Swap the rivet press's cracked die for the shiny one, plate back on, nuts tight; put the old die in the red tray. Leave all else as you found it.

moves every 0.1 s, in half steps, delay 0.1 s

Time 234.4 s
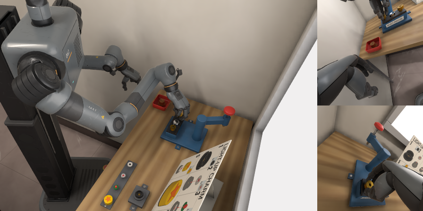C546 R538714448501600500564500423017t515529623i525563624m506563624r487542556e466675395 L477721499491600499401491491041t517482623i526425624m506425625r487460567e369677501

Rt505524491i499489496m500487494r500501500
Rt503513496i500494498m500493497
R500498500t500501500i500499500m500499500r500499500
R500494500t499499500i500501500m500501500r500499500
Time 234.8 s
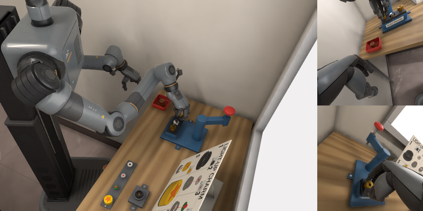C546 R538714448500600500564500423018t516529623i525563624m506563624r486543556e466675396 L477721499491600499401491491041t517482623i526425624m506425625r487460567e369677501

R500492500t500499500i500501500m500502500
R500490500500486500500t500499500i500502500m500502500
R498490499500458500500t500498500i500503500m500502500
R498494499500428500500t500495500i501506500m500505500r500499503e501510420
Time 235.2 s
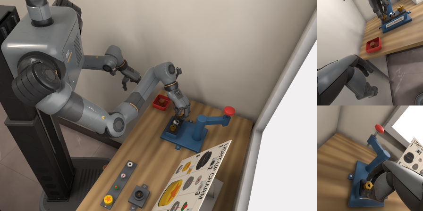C546 R538713448500600500570500428023t515526624i525565625m506566625r487542556e467675395 L477721499491600499401491491041t517482623i526425624m506425625r487460567e369677501

R499498497500400500500t501496500i500504500r500499505
R497500497500384500500t501498500i500503500r500499508e503492378
R496500499500380500500
R498500499500380500500r500500505
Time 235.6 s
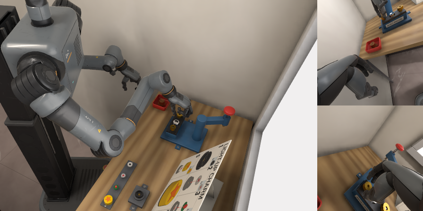C546 R538712448500600500600500495031t516522624i526570625m506571625r487540563e467676374 L477721499491600499401491491041t517482623i526425624m506425625r487460567e369677501

R498500499500378500500e522446408
R498500499500382500500
R501498498502392501500
R503498499502398501500
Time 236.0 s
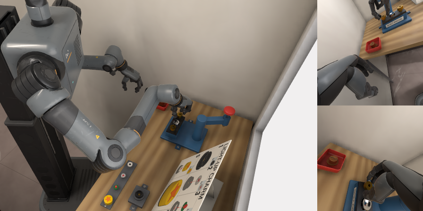C546 R537712448501600499568501573031t516523624i526571625m506571625r487541566e471665355 L477721499491600499401491491041t517482623i526425624m506425625r487460567e369677501

R505498498501402503500
R504498499499404502500
R504500501500400500500
R502504501501394503500
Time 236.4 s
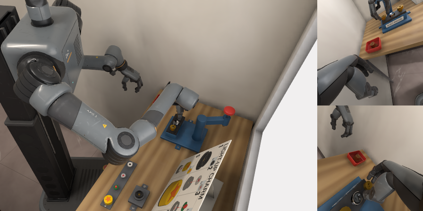C546 R538713447501600499502501600031t516523624i526571625m506571625r487541566e481651355 L477721499491600499401491491041t517482623i526425624m506425625r487460567e369677501

R499506502501408503500
R499502504501448503500
hold
R498498499500498500500
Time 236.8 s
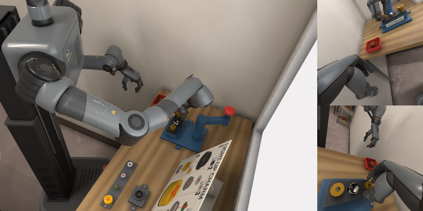C546 R538714448500600500452500587031t516523624i526571625m506571625r487541566e488648370 L477721499491600499401491491041t517482623i526425624m506425625r487460567e369677501

hold
hold
hold
R502502501t501502500i500499500m500498500
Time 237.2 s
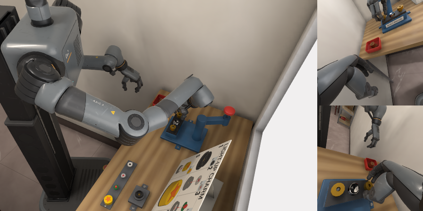C546 R538713447501600500451500587031t516523624i526571625m506571625r487541566e488648370 L477721499491600499401491491041t517482623i526425624m506425625r487460567e369677501

R503504499t501506500i500495500m500494500
R500504500
Rt500505500i500495500m500494500
R500502500t500504500i500495500m500494500
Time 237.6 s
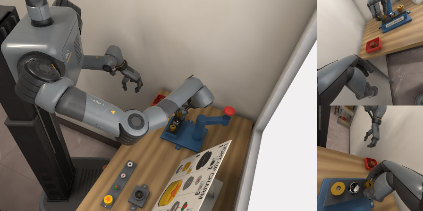C546 R538714447500600500452500588022t517527624i525566625m506566625r487541566e488648371 L477721499491600499401491491041t517482623i526425624m506425625r487460567e369677501

R500502500500506500500t500499500i500495500m500499500
R500500500500530500500t500505498i500498499m500497498
R501502498500558500500t501516495i500494497m500493496r500500498
R499502497500582500500t502522493i499493497m500491496r500500497
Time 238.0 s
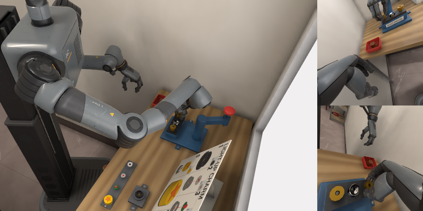C546 R538714448500600500460500592020t517527624i525564625m506563625r487541566e487649368 L477721499491600499401491491041t517482623i526425624m506425625r487460567e369677501

R498502499500594500500i499491498e456536434
R497500501502598501500t503521493i499489497m500490496r500500497e448550450
R497500501502598501500t503523492i499487496m500488495r500500497
R497500501502600501500t504525491
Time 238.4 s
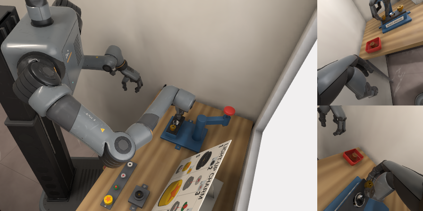C546 R538714447500600499532500595016t516530623i525565624m506563624r487541563e478656355 L477721499491600499401491491041t517482623i526425624m506425625r487460567e369677501

R499500502500608500500i499487496r500500497
R499500502501616498500
R499500502501622498500
R501500503500624500500r500501498
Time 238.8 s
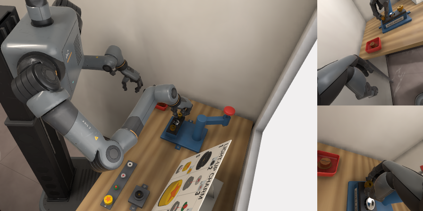C546 R538714448500600501591500542016t516531623i525565624m506563624r487541559e469669358 L477721499491600499401491491041t517482623i526425624m506425625r487460567e369677501

R501500503500622500500e491534611
R502500501500622500500e504510616
R504500501497622501500r500501499
R502500501497612501500
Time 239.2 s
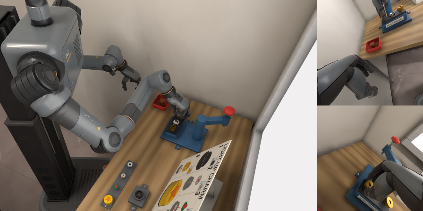C546 R538714448500600502589500455016t516530623i525564624m506562624r487542558e465677380 L477721499491600499401491491041t517482623i526425624m506425625r487460567e369677501

R500500500497568501500
R500500500497524501500
hold
hold
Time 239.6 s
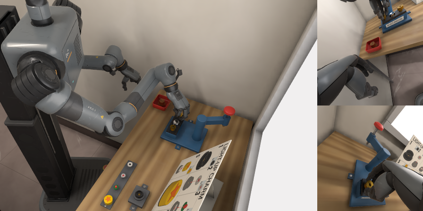C546 R538714448501600501564500423016t516530623i525564624m506562624r486542557e465675396 L477721499491600499401491491041t517482623i526425624m506425625r487460567e369677501

R500498500t503518494i499491497m500492497
R500496500t501505499i500497499m500498499
R500492500t500499500i500501500m500501500
R500490500500496500500t500499500i500501500m500501500
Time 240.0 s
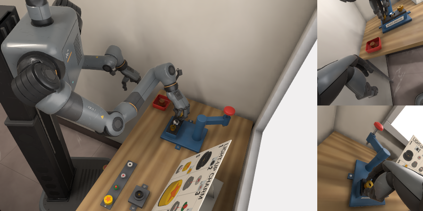C546 R538714448500600500564500423018t516529623i525564624m506563624r486542557e466675396 L477721499491600499401491491041t517482623i526425624m506425625r487460567e369677501

R500488500500470500500t500499500i500502500m500502500e506504464
R498490499500438500500t500499500i500502500m500502500e506510430
R498496499500410500500t500495500i500505500m500505499r500499502e503508401
R496500499497390501500r500499505
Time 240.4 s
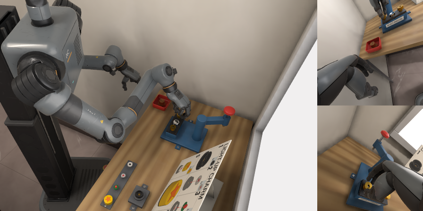C546 R538712448501600500584500446022t516527623i525567625m506566625r486542557e466676389 L477721499491600499401491491041t517482623i526425624m506425625r487460567e369677501

R497500497497380501500m500504500r500499505
R497500497500378500500t501499500r500499506e507470388
R498500499502380501500r500499505
R500500500502380501500
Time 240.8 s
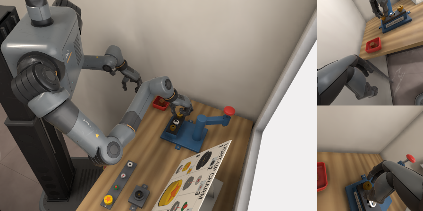C546 R537712448500600499595500530031t516523623i526570625m506571624r487541564e467674365 L477721499491600499401491491041t517482623i526425624m506425625r487460567e369677501

R501500498502388501500r500500502
R503500497500396500500
R503500497500400500500
R505498498499402502500
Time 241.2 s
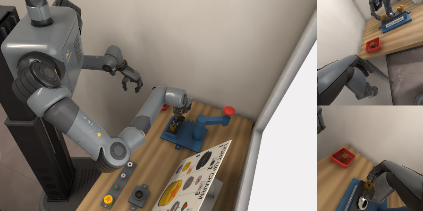C546 R537712447501600499543501590031t517523624i526570625m506571624r487540566e475660353 L477721499491600499401491491041t517482623i526425624m506425625r487460567e369677501

R504498499499404502500
R503502503501398503500
R501508503501396503500
R499506504501430503500
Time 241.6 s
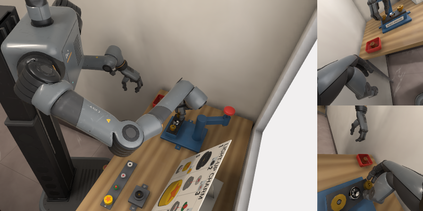C546 R538713447501600500471501596031t517523624i526570625m506571624r487540566e484650361 L477721499491600499401491491041t517482623i526425624m506425625r487460567e369677501

hold
R498498499500496500500
R499498497
hold
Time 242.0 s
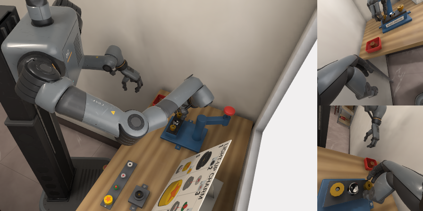C546 R538714448501600501452500587031t517523624i526570625m506571624r487540566e488649370 L477721499491600499401491491041t517482623i526425624m506425625r487460567e369677501

R500502500499500502500
hold
Rt500505500i500495500m500495500
R500500500
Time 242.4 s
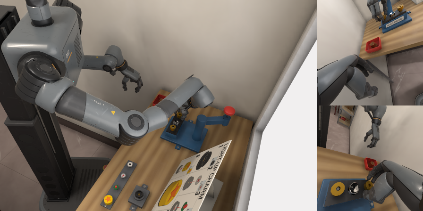C546 R538714447500600500452500588031t517523624i526570625m506571624r487540566e488649371 L477721499491600499401491491041t517482623i526425624m506425625r487460567e369677501

R500502500t500505500m500495500
R500504500t500504500i500495500m500495500
Rt500499500i500495500m500495500
Ri500501500m500495500
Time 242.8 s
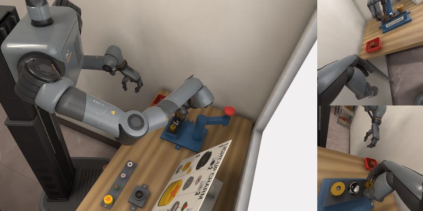C546 R538714447500600501452500588020t517527624i525565625m506564625r487540566e488649371 L477721499491600499401491491041t517482623i526425624m506425625r487460567e369677501

R500502500500514500500t500506499i500498499m500499499
R501502498500542500500t501518496i499493498m500496498r500500498
R501502498500570500500t502522493i499490497m500494496r500500497
R498502499500588500500t503522493i499489497m500491496
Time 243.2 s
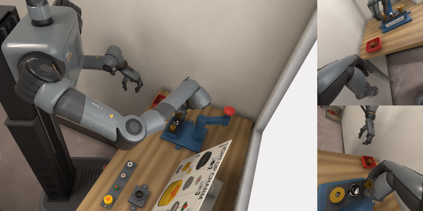C546 R538714447500600500471500596018t516529624i525564625m506563624r487540565e486650367 L477721499491600499401491491041t517482623i526425624m506425625r487460567e369677501

R496502499500596500500t504523492i499487496m500490496r500500497e452542439
R497500501502600501500t504525491i499486495m500488495r500500497
R497500503503602499500e445562481
R497500503501606498500t505525491r500500497
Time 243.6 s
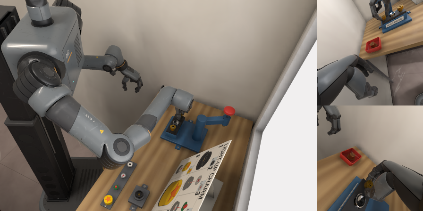C546 R538715447499600500540501592016t515530623i525564624m506562624r487541562e477657355 L477721499491600499401491491041t517482623i526425624m506425625r487460567e369677501

R497500503500614500500m500489495
R499500504500620500500
R499500504501622498500r500501498
R499500502501622498500e481542602
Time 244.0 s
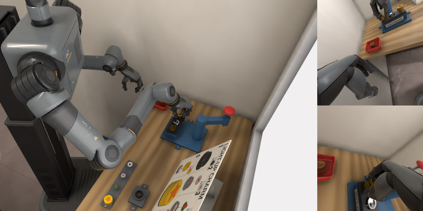C546 R538715447499600500595501531016t516530623i525564624m506562624r487541559e467672361 L477721499491600499401491491041t517482623i526425624m506425625r487460567e369677501

R501500503500622500500e502518609
R503500503498622499500t505525491r500501499
R504500501498622499500
R501500503497590501500
